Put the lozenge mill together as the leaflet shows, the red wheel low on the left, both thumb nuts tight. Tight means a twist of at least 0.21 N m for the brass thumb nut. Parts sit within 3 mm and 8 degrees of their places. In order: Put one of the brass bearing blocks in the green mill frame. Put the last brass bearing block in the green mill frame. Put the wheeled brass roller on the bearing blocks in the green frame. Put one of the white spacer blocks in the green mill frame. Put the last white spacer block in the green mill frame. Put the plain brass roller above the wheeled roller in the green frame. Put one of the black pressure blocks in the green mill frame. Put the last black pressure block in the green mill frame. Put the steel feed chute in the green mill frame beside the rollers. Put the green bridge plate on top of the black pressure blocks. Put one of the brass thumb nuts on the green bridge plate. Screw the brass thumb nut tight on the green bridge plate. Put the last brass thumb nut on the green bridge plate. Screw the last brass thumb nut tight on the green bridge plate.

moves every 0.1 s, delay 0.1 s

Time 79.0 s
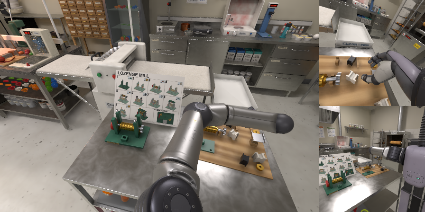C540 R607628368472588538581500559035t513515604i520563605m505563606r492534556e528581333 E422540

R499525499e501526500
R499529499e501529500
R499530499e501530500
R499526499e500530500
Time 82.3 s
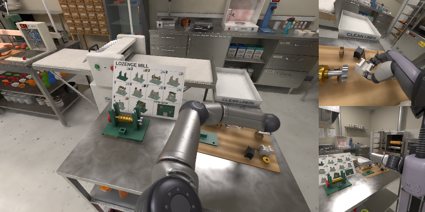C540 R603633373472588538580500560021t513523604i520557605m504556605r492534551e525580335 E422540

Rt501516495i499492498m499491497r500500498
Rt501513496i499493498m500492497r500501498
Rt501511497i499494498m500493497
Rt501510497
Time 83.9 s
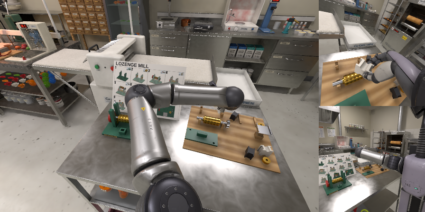C540 R569606375484588545594499535022t513522604i520556605m505556605r492536547e481565334 E422540

R430484501500510500500t501513497m500494498
R430484501500509500500t501516495i499493498m500492497e440504456
R430486501500509500500t502523493i499490497m500489496e446510454
R430487501499509500500t502524492i499489497e452515453
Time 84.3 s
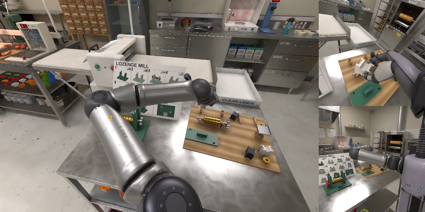C540 R546601376489588547597499524022t513521604i520556605m505556605r492536547e459563322 E422540

R430489502500510500500t502525491i499488497m499487495e459521454
R430490502500510500500t502524492e465524455
R430491502500510500500t502522492i498489497m499488495e472528459
R430492501500510500500t502520493i498491497m499489496
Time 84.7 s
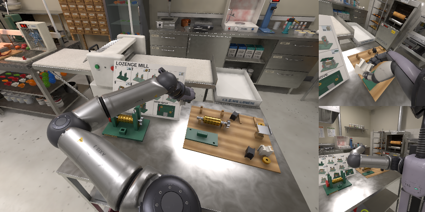C540 R522597377494588548599499514021t512522604i520556605m505556605r492536547e443570306 E422540

R430493501500511500500t502518495i499492498m499491497e483526468
R430494501500512500500t502516496i499493498m500492497e489526475
R430496501500513500500t502514496e493522481
R430498501501514500500i499494498m500493497e496517487
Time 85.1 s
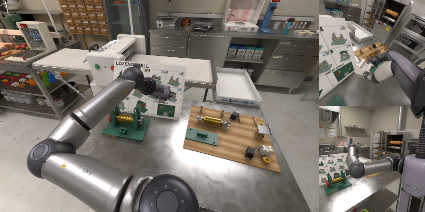C540 R499594378500588548600499502022t513521604i520556605m505556605r492536547e437578294 E422540

R433503501501514500500t501513497m499493498e498512492
R440510501501514500500t501515496i500493498m499492497e500511497
R455517501500512500500t501520494i499491498m499490497e502511503
R474522500t501521493m500490496
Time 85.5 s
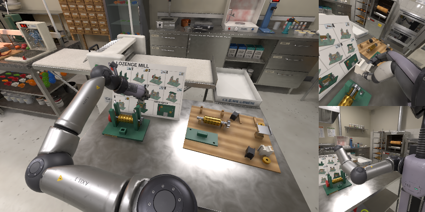C540 R477595379509587548599498486022t513521604i520556605m505556605r492536547e436584291 E422540

R490519499500504501500
R498512499t501520494
Rt501518494m500491496
Rt501517495
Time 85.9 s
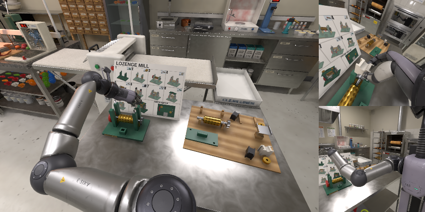C540 R470602379512587547598498479022t513522604i519556605m505556605r492536547e436588291 E422540

Rt501516496i500493498m499492497
Rt501515496
hold
Rt501515496
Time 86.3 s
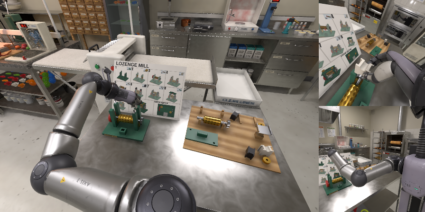C540 R470602379512587547598499479022t513521604i520556605m505556605r492536547e436588291 E422540

hold
R502498498
hold
hold
R501499499
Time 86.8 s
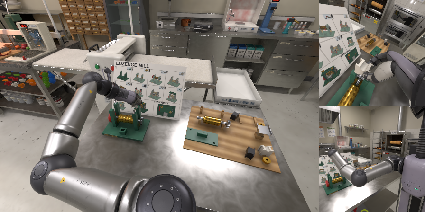C540 R471602379511587547598499479022t513521604i520556605m505556605r492536547e436588291 E422540

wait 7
R500500498501499500500
R500501498502498500500
R500504498502497500500
R500507499502497500500
